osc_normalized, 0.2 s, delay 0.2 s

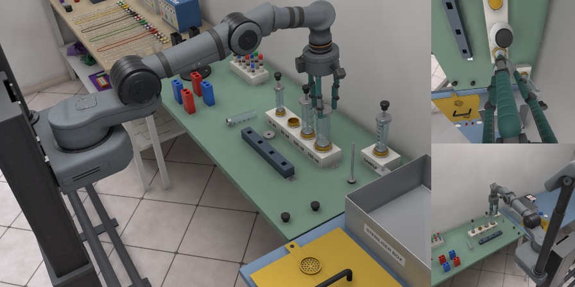R 743 -76 197, 3 0 -100, 77 63 2, 53. Base. Camera -50 -1085 1069, 31 73 -60, 87 -48 -13

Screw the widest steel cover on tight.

[-0.001, -0.002, -0.007, 0.006, -0.001, -0.194, 0.33, 0.000, 0.000, 0.000]
